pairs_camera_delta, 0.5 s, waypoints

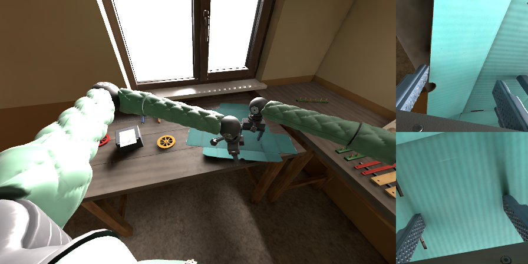R 292 32 842, 0 74 68, -99 -7 8, 100. L 191 92 731, 33 53 78, 11 -84 53, 82. Base. Head 17 42. Camera 607, 0 -74 -67

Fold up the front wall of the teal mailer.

R: position x=+0 y=+12 z=+7 rotation rx=-0.4 ry=-0.5 rz=-0.3 grip=+1 | L: position x=-17 y=-56 z=+5 rotation rx=+0.6 ry=-1.4 rz=+0.5 grip=-2 | base forward=+0 left=+0 turn_left=+0.0 | head pan=-0.1 tilt=+0.0
